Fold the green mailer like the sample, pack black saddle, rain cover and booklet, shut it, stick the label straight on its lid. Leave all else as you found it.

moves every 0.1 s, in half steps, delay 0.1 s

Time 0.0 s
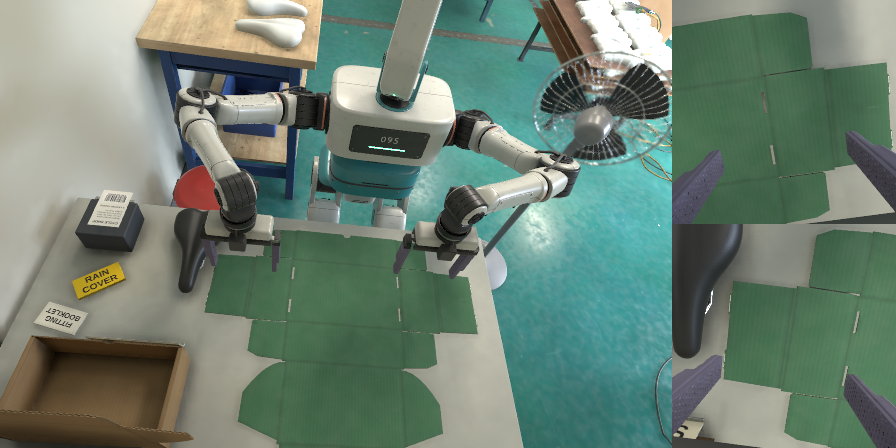C554 R471712367500600500600500496128e439658434 L579710368500600500600500496128e643655404

hold
R506504491500526500500 L499508485500478500500
R513512476500568500500 L499520463500442502500
R514516472500594498500 L501524457500418502500
R510510480500600498500e515490489 L501518467500412500500
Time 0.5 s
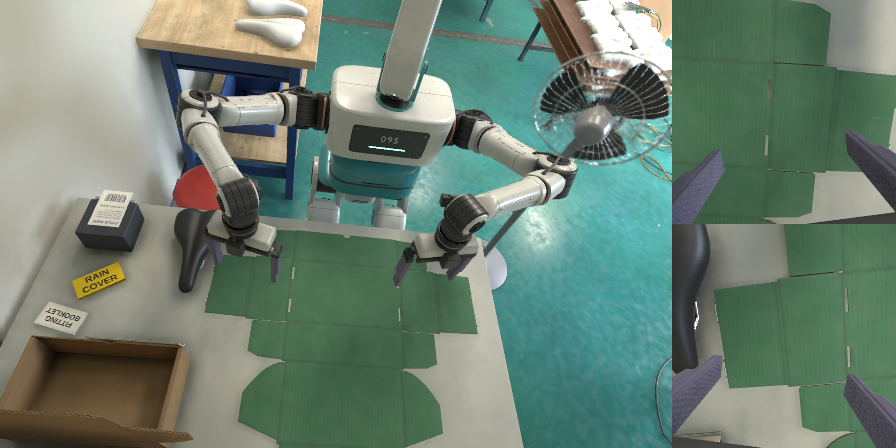C554 R474714363500600500589500454128e442657430 L579714362499600500594500533128e641656403

R508506489500602500500e511486494 L500510482500412500500
R506504491500602500500e509490496 L500506490500410500500
R508506489502600498500e512492492 L500504492502410500500
R509508486502600498500e515492489 L499504494502412500500
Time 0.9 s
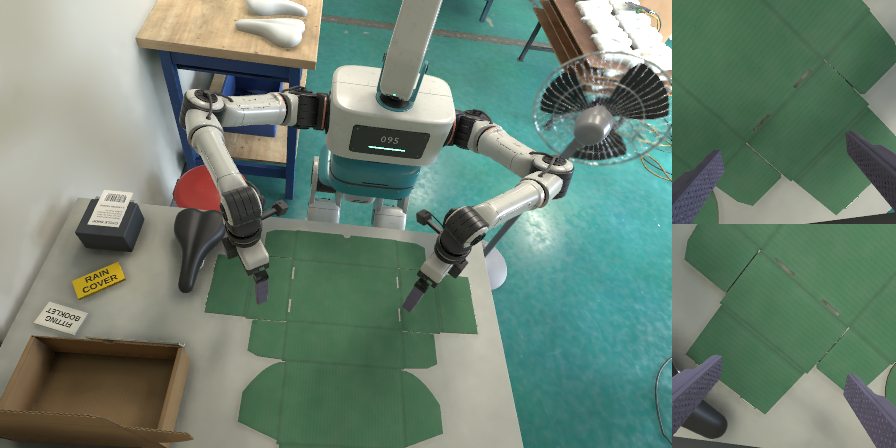C554 R475715361501600501532500405128e444655429 L579716359500600501552499586128e639655403

R514512480502600498500e520492482 L500504492502412502500
R519516475504600499500 L500506488504410503500
R523522468504600499500 L500510482504410501500e489492502
R526526460502600498500 L499514477504410501500
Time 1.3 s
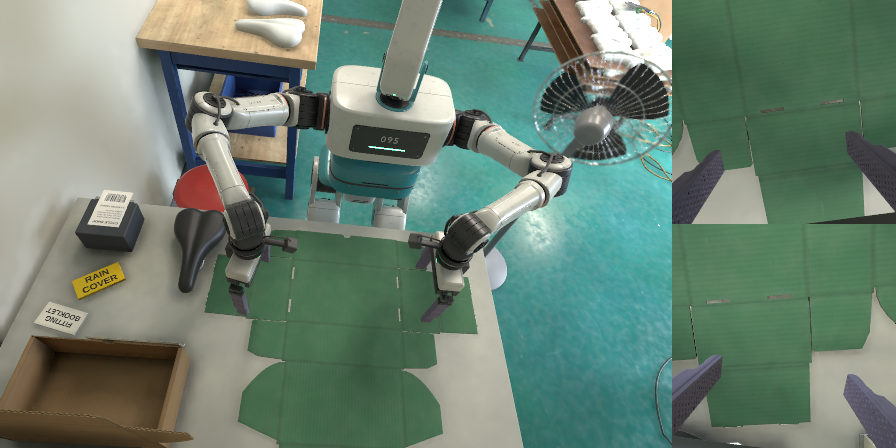C554 R479719355503600503457504410128e450654423 L579717356498600502486497599128e637653403

R532530455502600498500 L498516469502412500500
R535534448502602498500 L500522461502412500500
R538538442502602498500 L499530453502410502500
R538542442502600500500e557518459 L499534445502410502500
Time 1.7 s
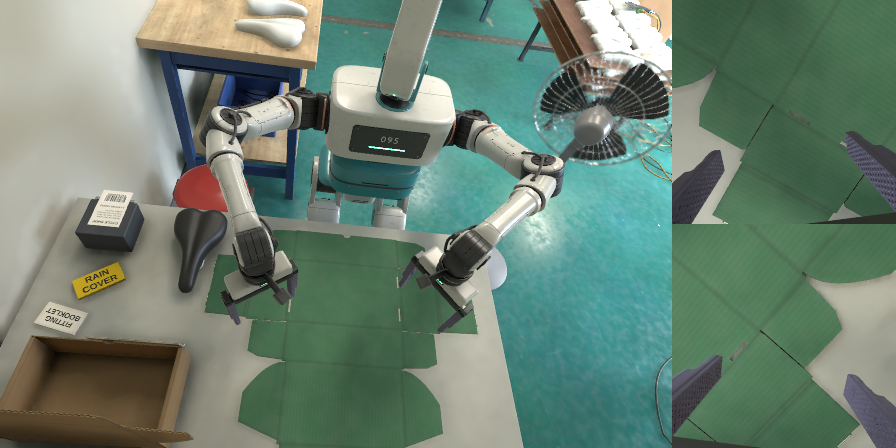C554 R487726344506600502406506467128e460657414 L578722347495600502426495567128e633655401

R530534455500576500500e545512470 L498540440502412500500
R513518476498540500500 L497544436502412500500
R501506494498516500500 L499534453500430500500
L500518478500462500500
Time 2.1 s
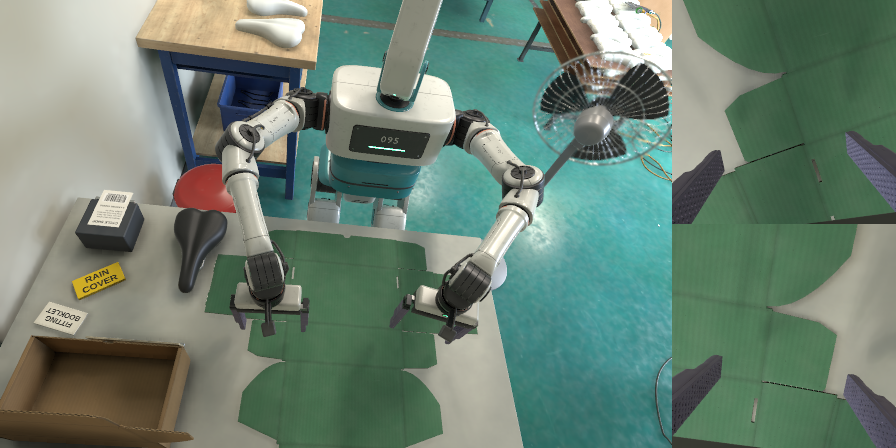C554 R490731338506600500400506504128e466659410 L578731335494600501401494511128e623662397

L499506494500484500500
R500500500
hold
hold
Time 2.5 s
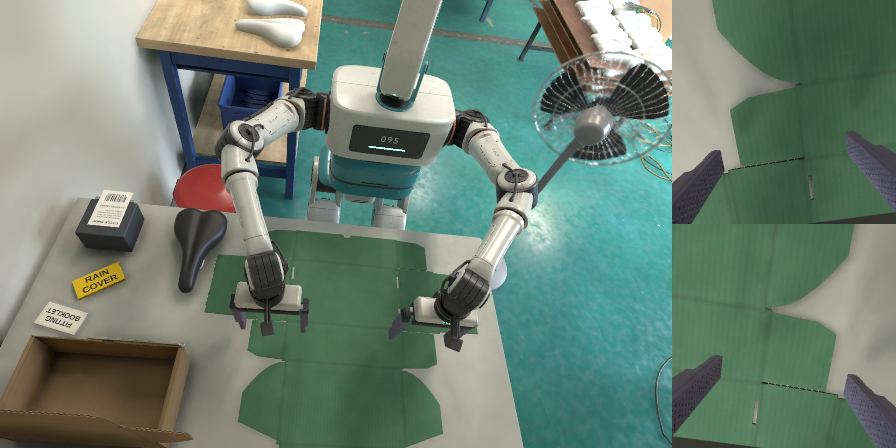C554 R490731338506600499400506504128e466659410 L578731334494600501400494503128e623662397

R498504502500500500477 L502502498498502500477
R487524502 L515524499
R475546501502500500462 L527546497500500500462
R474552499 L527552495
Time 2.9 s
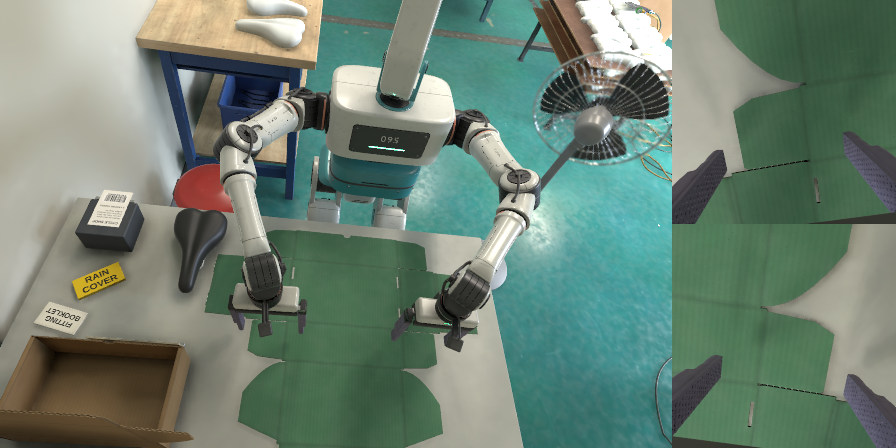C554 R488736338506600500400506504118e465661410 L581736334494600500400494504101e626664397

R478546500 L521544498
R487532502 L512532500
R496522499 L504520499
R500510500 L500512500
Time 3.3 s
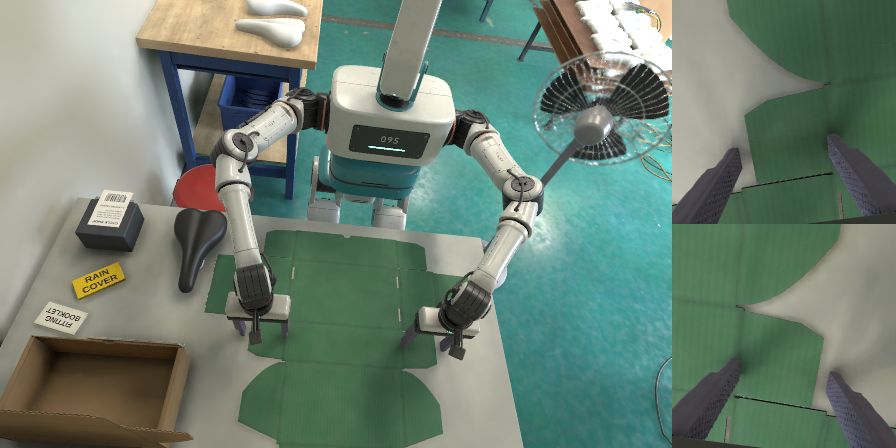C554 R485744338506600500400506504089e463665410 L584744334494600500400494504090e628667396

R500506500
hold
hold
R515504499 L485502501
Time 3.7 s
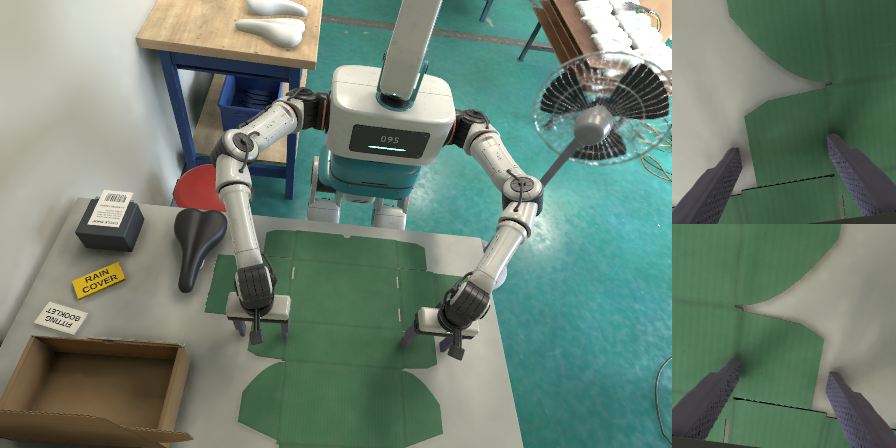C554 R485744338505600500400505504089e463665410 L584744334495600500400495504090e628667396

R527502499 L473502501
R525502499 L475500501
hold
R506496499 L494494501
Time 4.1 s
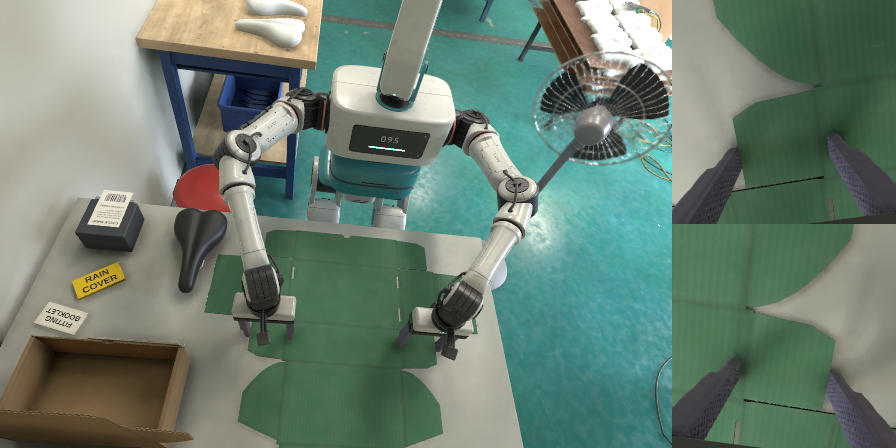C554 R488744338505600500400505504091e465665409 L581744334495600500400495504091e625668396

R508492500498498498500 L496490501
R519492508 L506490509
R529494516 L517496518
R535496519 L524498521e538480512
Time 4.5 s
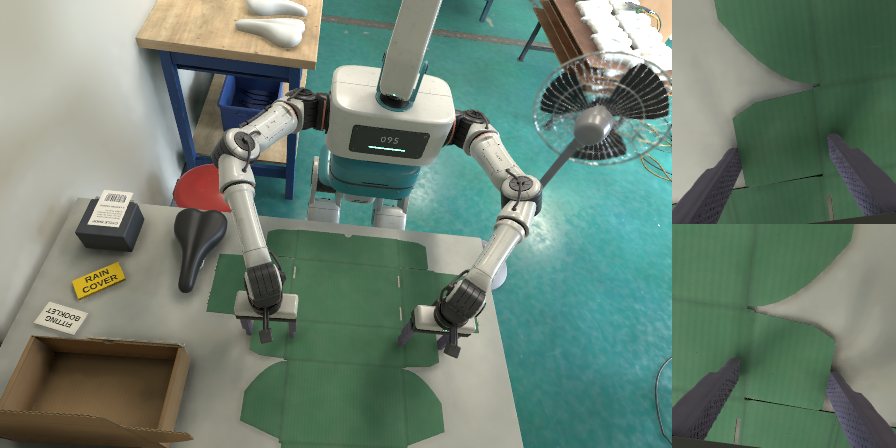C554 R490743340505600500400505504091e464663410 L583743336495600500400495504091e629666397

R535498519 L522496521
R526490513 L510488512
R515478505e505482503 L497480505
R516464501 L487466503
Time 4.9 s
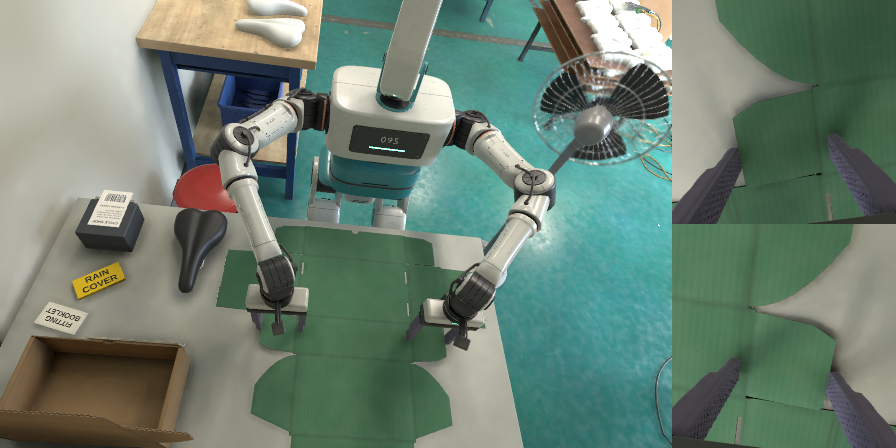C554 R494741342504600500400505504091e464660411 L587741338495600500400495504091e634663399

R523452499 L479452502
R529450500 L471448502
R529460500 L471460502
R498494500 L502494500
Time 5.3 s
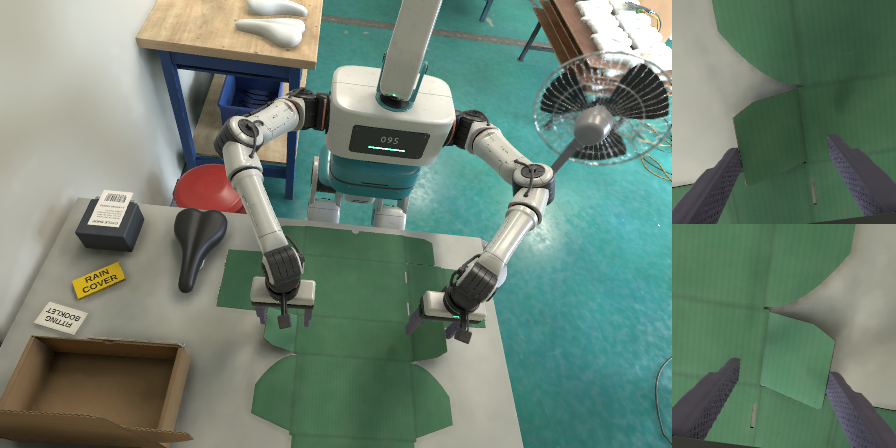C554 R498731342504600500400504504091e467656411 L583731338495600500400495504091e630659399

R465530501 L535530499
R467558501 L533558499
R490562500500500498500 L511562498
R508530500499500494500 L492530500499500504500
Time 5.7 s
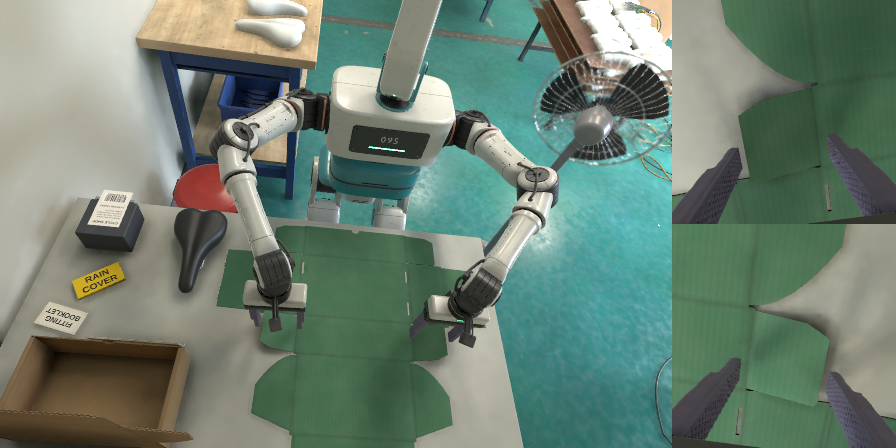C554 R493742342506600500400506503090e463661411 L588741338494600500400494504090e635663399

R516486499500500490494 L482486500500500510494
R520454500499500485500 L479454502501500516500
R525442499498500479479 L477444501500500522479
R541438498500500469500 L457438501500500531500
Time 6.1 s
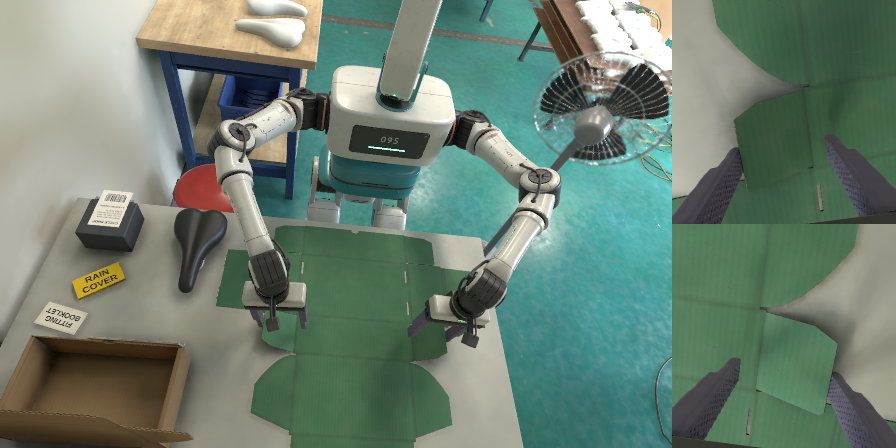C554 R497734342516599499401516504078e460660413 L585734338483599500401483504070e639662400

R562440498499500465473 L436440503501502533482
R576462497499500475500 L426462503501502525500
R584486497500500488500e528496485 L418488504502500513500
R584516497e539498479 L416516503
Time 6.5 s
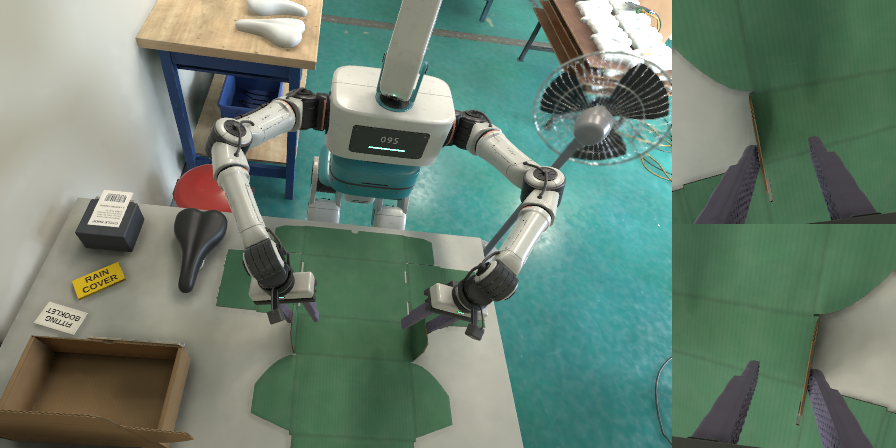C554 R512726342534594499406534504052e462660412 L569726339467594501406467504053e636662399

R574540497 L424540503
R557562499 L442562503
R541570498 L461570500500500502497
R521548498 L480546500
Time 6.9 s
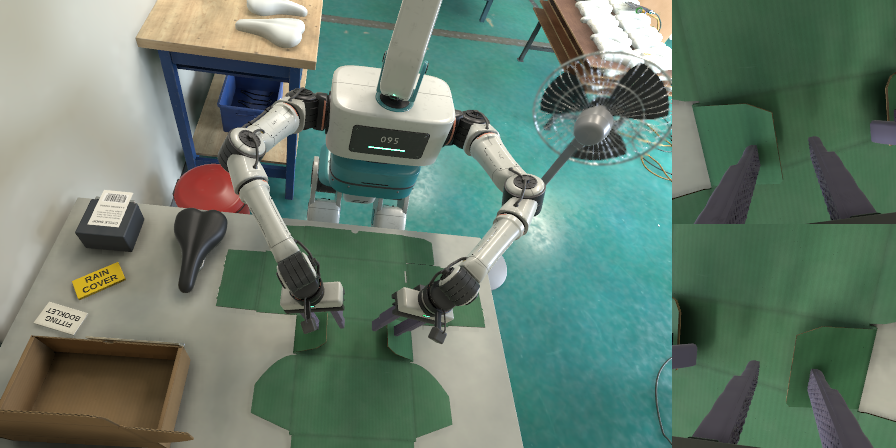C554 R526738341534594499406534504052e468664408 L556738340466594502406466504052e627668396

R504510501498500498497 L496510499
R485470501 L515468499e511476506
R465436501500500498503 L535436497500500500510
R440430502500500500500 L560430498500500500505
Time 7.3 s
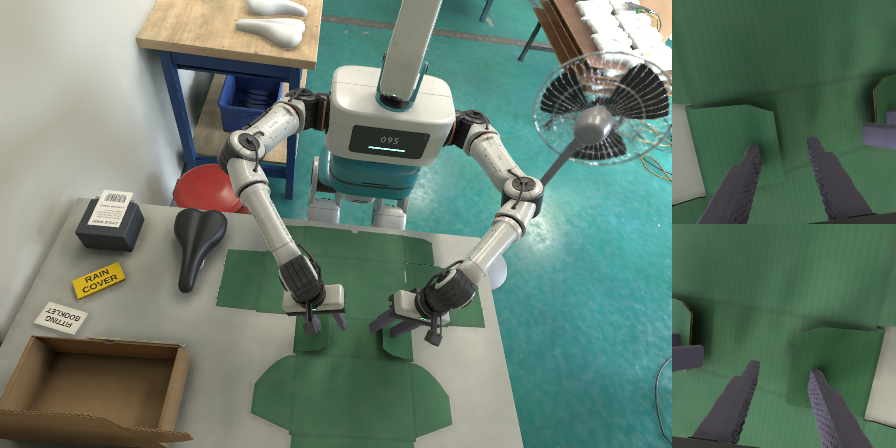C554 R523732341534594498406534504052e466662409 L559732339466594501406466504049e629664397

R427444508502500502500 L573444503500500498500
R432442525502500511503 L569442522500500490500
R441436549500500518510 L562436547500500480509
R429458567500500520500 L575458562500500478500
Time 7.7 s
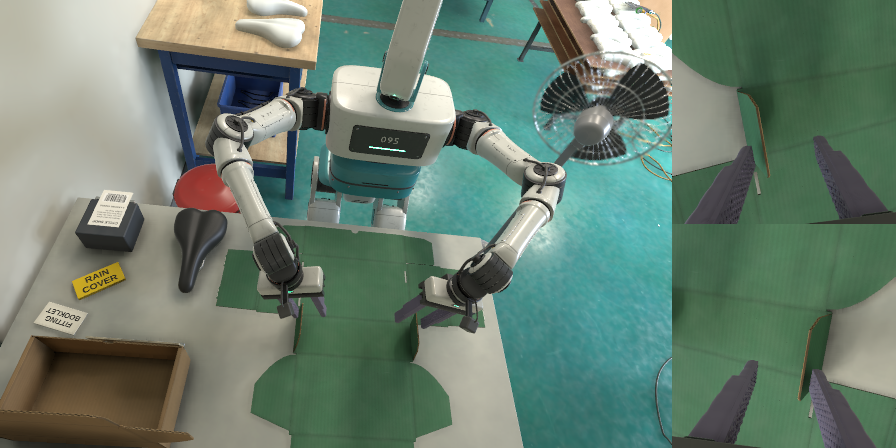C554 R508719347528596499404528504055e459654417 L574719344473596500404473504054e639656402

R410490573502500519513e440472563 L595490566500500482514
R401508574503500517500e437484569 L604510568501500484500
R401516574501498516520e433502568 L606518569501500484520
R402536568501498515500e431530559 L602536560501500486500
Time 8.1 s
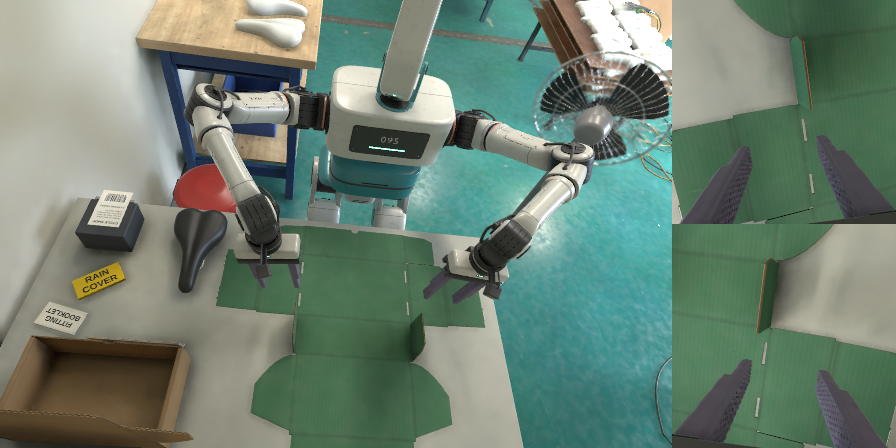C554 R487719363515599498401515503086e444651432 L596719359485599500401485504086e658651413

R407558557503500513524e439544551 L598558549501500486524
R416578540502500511500e449556541 L589580534502500488500
R429586530502500509500e461556531 L574586525502500492500
R451564519 L550564516
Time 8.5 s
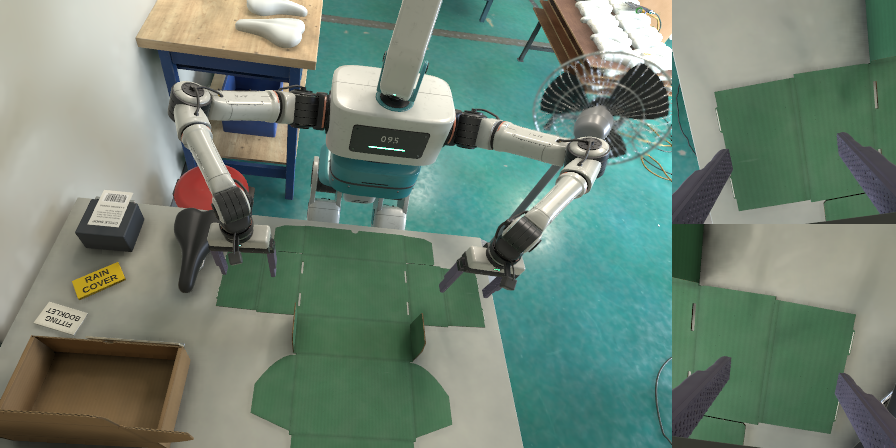C554 R469735373507600500400507504110e432663442 L615735367493600500400493504110e671657421

R476534509 L527534508501500496500
R491512504 L510512502
R498504502 L502504500
hold
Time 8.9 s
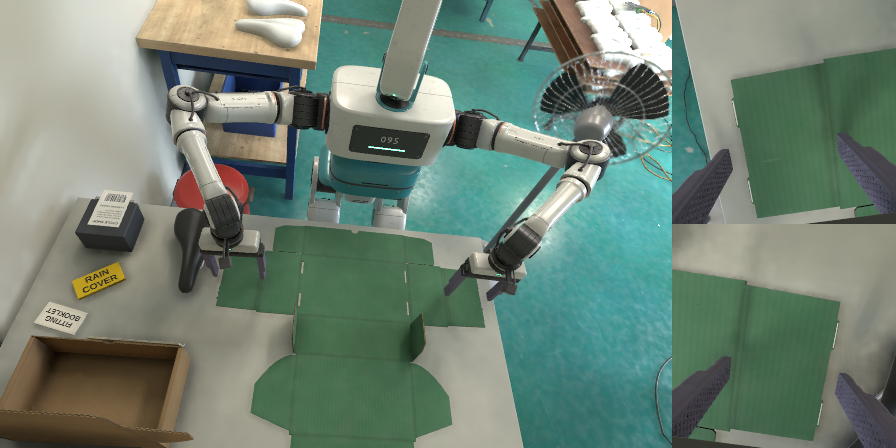C554 R465739375506600500400506504110e431665443 L619739368495600500400495504110e673659422

hold
R498518498 L498518502
R500534498500500502500 L496534501
R511526498 L485528501e492502490
R520508500 L480508500e488494489
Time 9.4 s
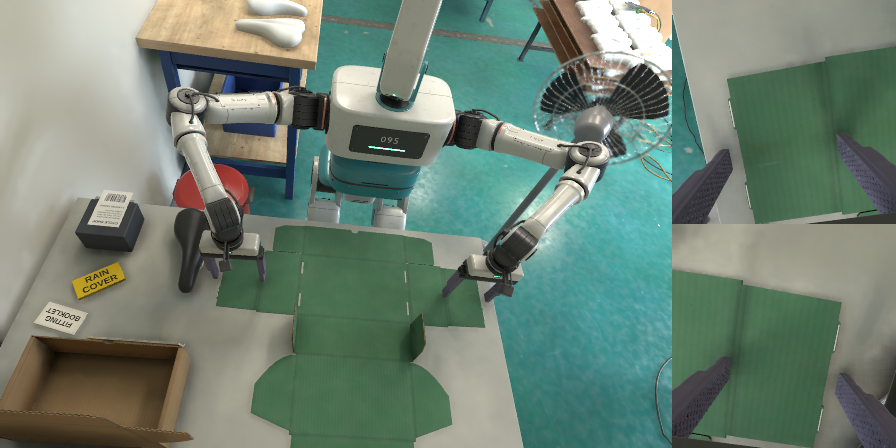C554 R466744374505600500400505504110e431666442 L618744369495600500400495504110e672660421

R518502502 L482502500500502502500e493496494
R506498499 L492498500
R506480499 L492480500
R511456498 L490456500
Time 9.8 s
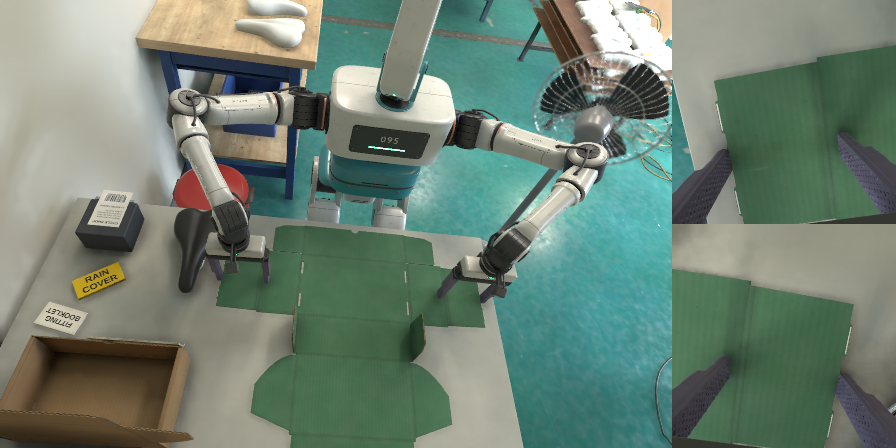C554 R468743374504600500400504504111e432665441 L616744369495600500400495504111e671659420

R525436499 L478434500
R539426500 L461424500
R553430499e519466488 L447430501
R555446499e521466486 L444446503
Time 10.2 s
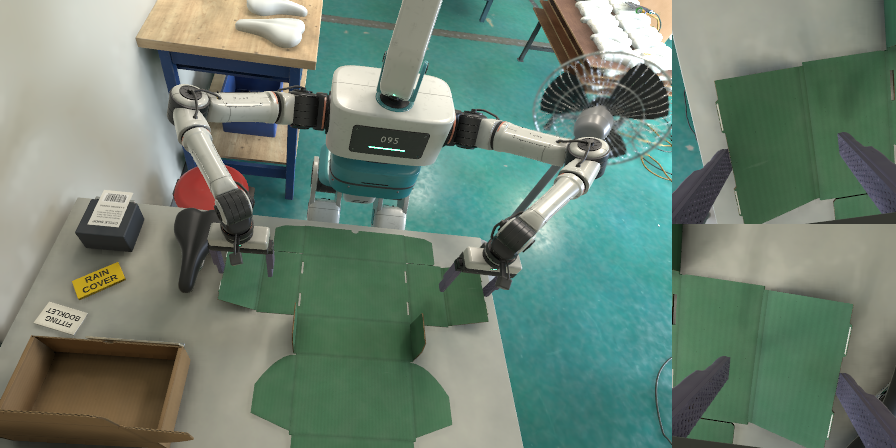C554 R472729374504600500400504504111e435659440 L611729369496600500400496504112e667653420

R516482499 L482482500
R471518500 L527518499
R449534502 L551532498
R447534501 L553534499
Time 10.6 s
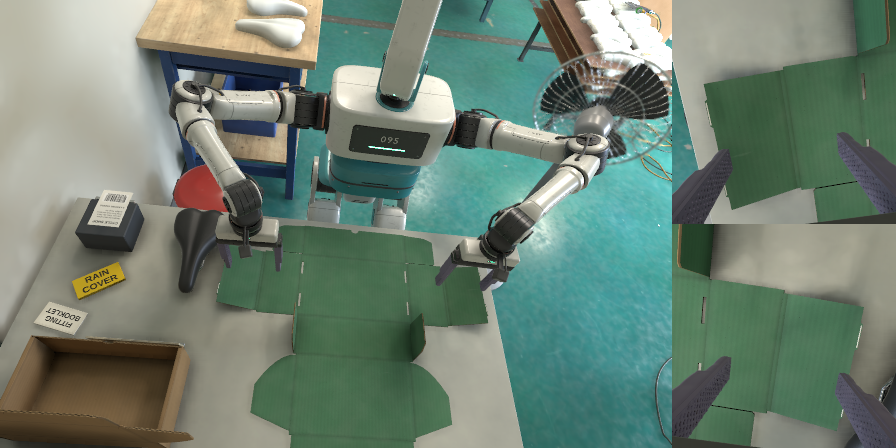C554 R472728374505600500400505504110e433660441 L611728369495600500400495504110e669654421

R465542501 L533544499e520518510
R490552500 L511552498e506514499
R500556500 L502556500e502518492
R502550500 L498550502e502516492
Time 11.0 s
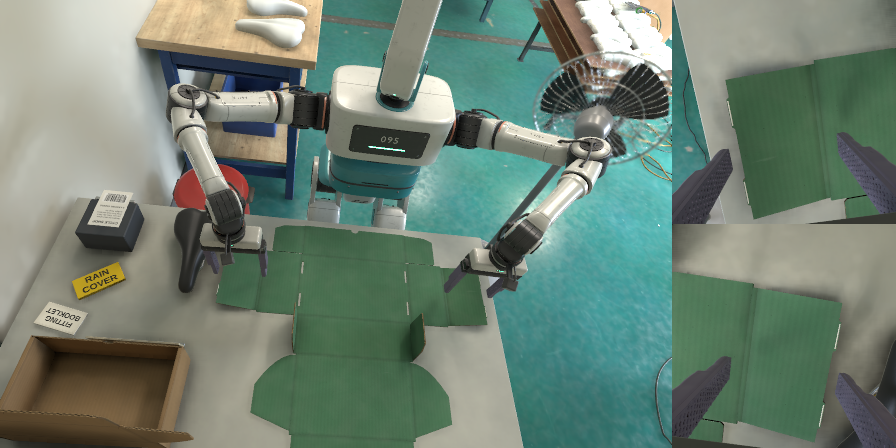C554 R467738374505600500400505504110e431665442 L617738368494600500400494504110e672658422

R508518500499500496500 L490516500499500504500e500506498
R516482499500500492500 L482480500500500508500
R520456500498500487500 L480456500500498512500
R525444499499500484500 L478446500501500516500
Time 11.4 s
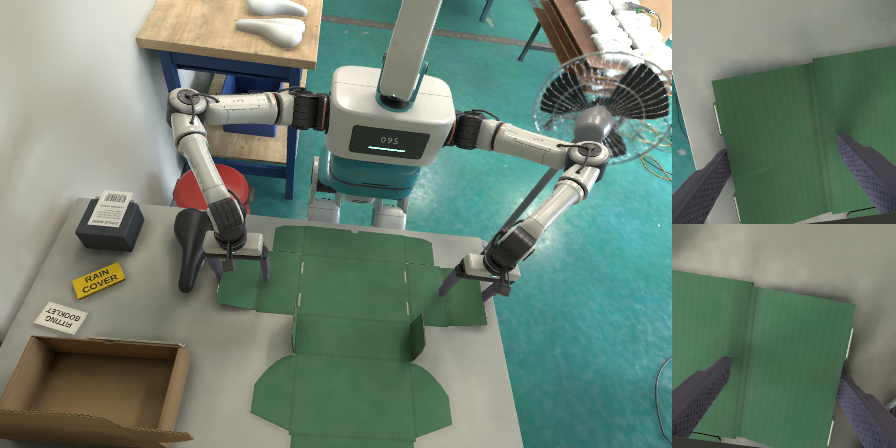C554 R469739374509600500400509504111e431665443 L615739369491600500401491504111e673659422

R537436499500500478500 L465436501501500523500
R551432498499500473500e501486504 L449432502501500527500
R572438498499500473500e504486499 L430438504501500527500
R588450498499500475500e511486488 L413450505501502525500
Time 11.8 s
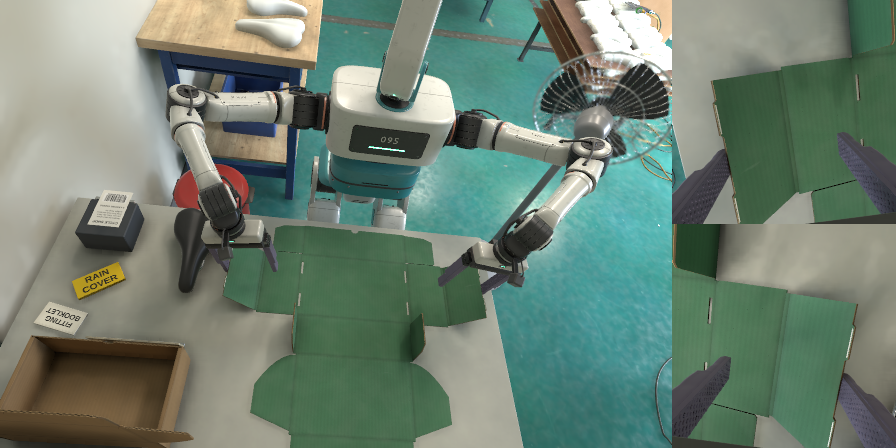C554 R477725374525597499403525504110e431663444 L606725369475597501403475504111e674657424

R595474497e519482477 L404474503501502515500
R595496495499500494500 L404496503501500506500
R593520496 L407520504
R586544497 L416544503e453496462
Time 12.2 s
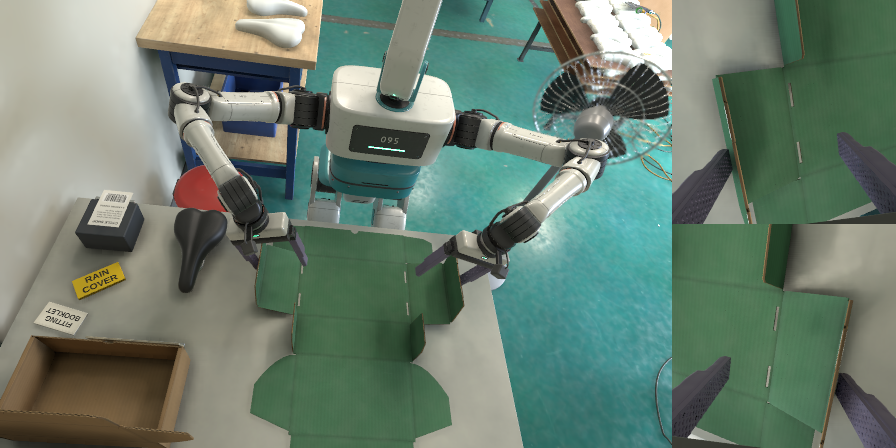C554 R497721373533594499406533504110e436659437 L586721370467594501406467504111e664655416

R568566497 L432566503
R547574499 L453574501
R527548499 L473548501
R506512499500500498484 L496510501500500502484
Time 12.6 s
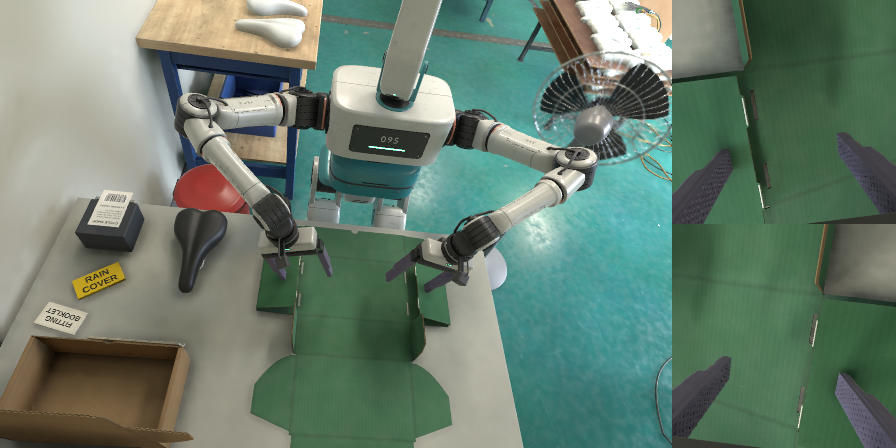C554 R511734373533594499406533504110e440662430 L573735370467594502406467504110e657657410

R475468501 L525468499
R449440502500500498468 L551440498500500500468
R428440502 L572438496
R416454503500500500467e473498543 L584454497500500500460
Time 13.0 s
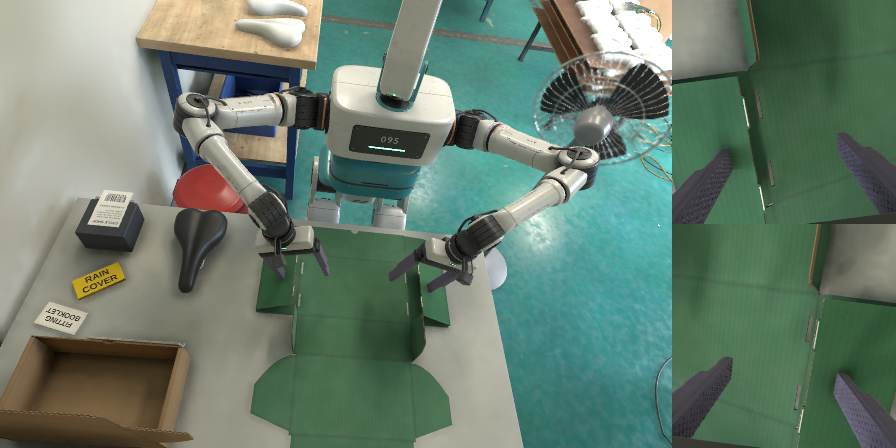C554 R504727373534594499406534504084e436661436 L580726370466594501406466504105e664655416

R405474503 L593476496500500500469
R405494503500500502488 L593496496500500498479
R428528502501500515500 L570530498501500486500e519504518
R455558499501500527488 L543558499499500473487
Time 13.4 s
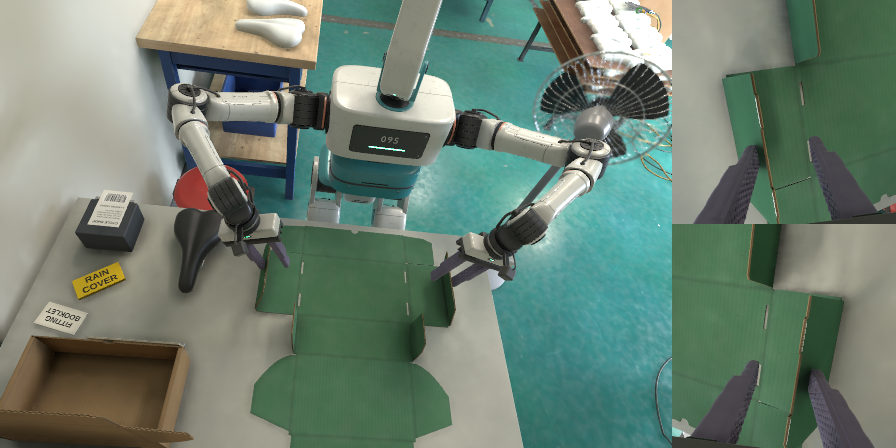C554 R484723374533594498406533504050e431663443 L600723369467594501406467504051e673658423

R474574499501500535500 L525572497499500467500
R484574501501500535482 L516576499499500465482
R492566500502500531500e523488468 L510566500499500467500
R496552501501500525500e522488470 L504550499499500475500
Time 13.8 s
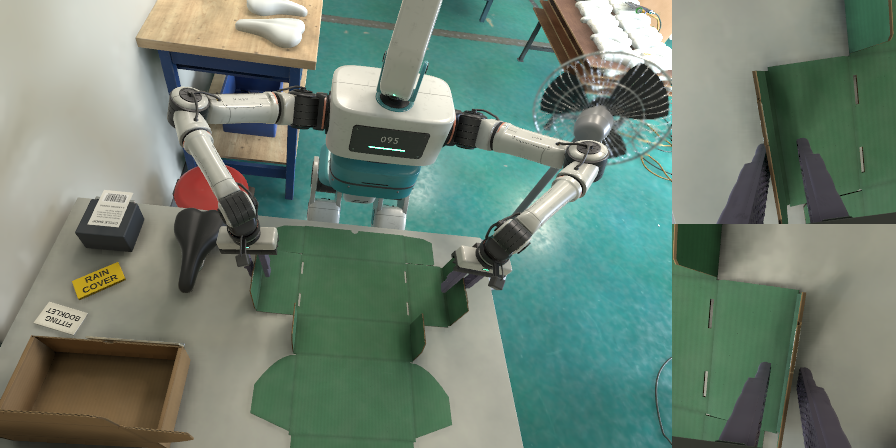C554 R479738374509600500400509504020e435662437 L605738369491600500400491504020e665656416

R498526500499500514500 L500528498498500487500
R500508500 L500508500499500496500
L500500502
R500500500500500500480 L500500500500500500480
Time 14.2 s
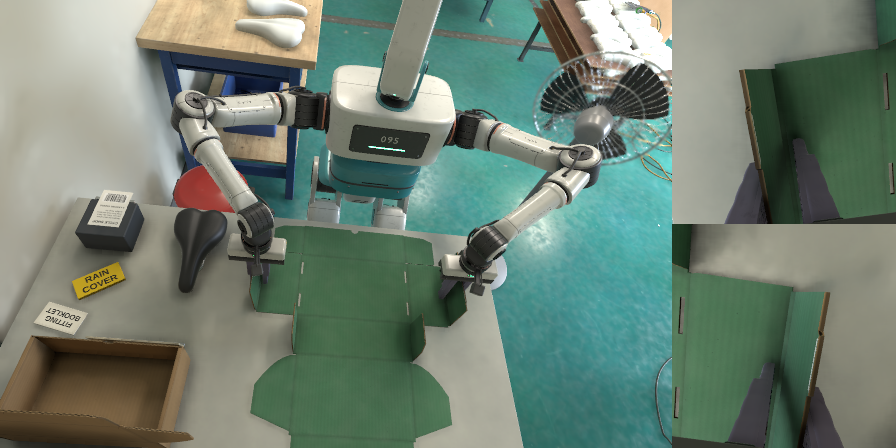C554 R478743374500600500400500504020e436662435 L605743369500600500400500504020e662656414

R500500500
hold
hold
hold
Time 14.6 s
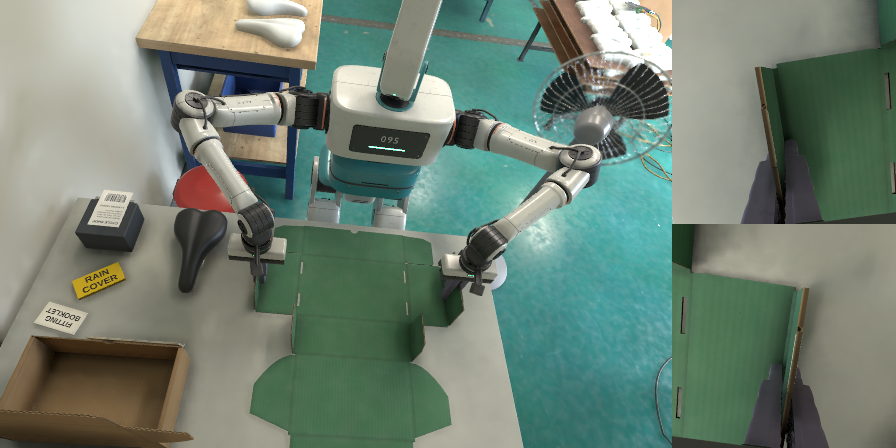C554 R478743374500600500400500504004e436662435 L605743369500600500400500504003e662656414

hold
hold
hold
R506466499 L492464500
R516430499 L484430501
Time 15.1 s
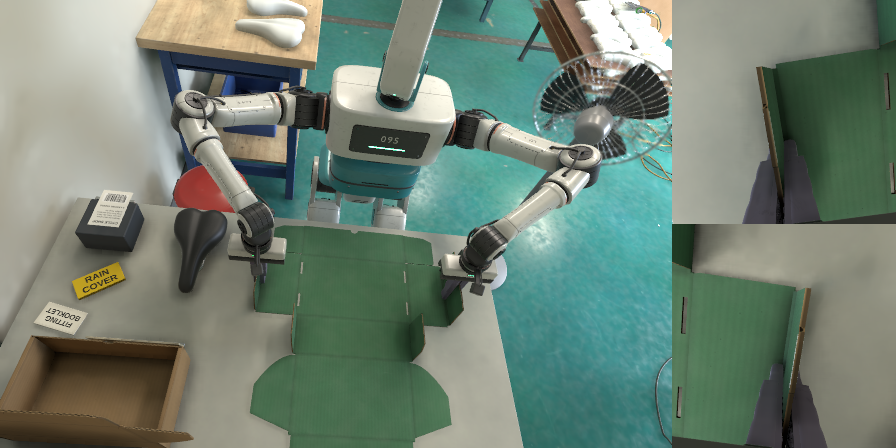C554 R479741374500600500400500504003e437661435 L605741369500600500400500504002e662655414

R535418499 L467418503e476462505
R549426498 L451426502e465462499
R564436497 L436436501
R574448497e539462477 L426448503
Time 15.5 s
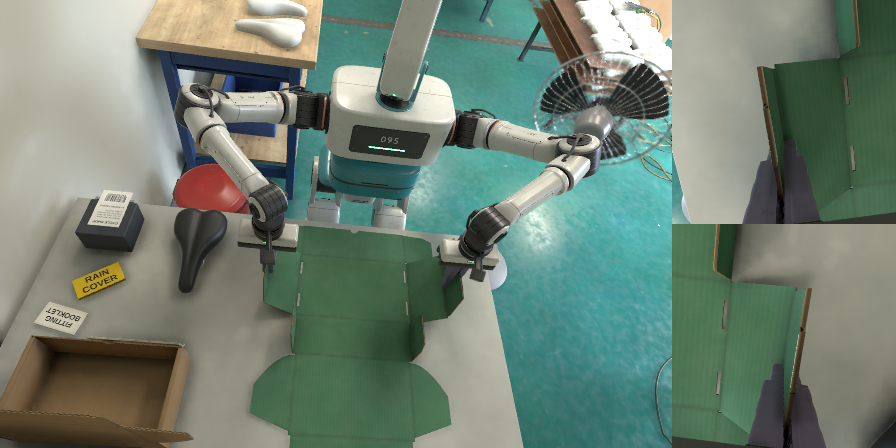C554 R488724374499600500400499504002e442654433 L596724369501600500400501504002e655647414

R582464498 L418464504
R580478498 L418480504
R551492498 L444494503
R515500499 L485506501
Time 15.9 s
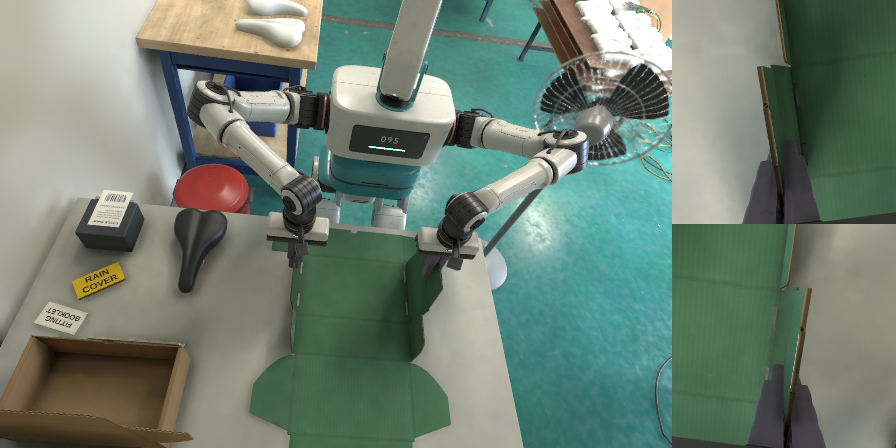C554 R502719373499600500400499504002e450648427 L582718370501600500400501504002e644643411

R465510501 L535516501
R426524501 L572530498
R416544501 L582550498
R426556501500500500540 L574560499500500500540e556526517
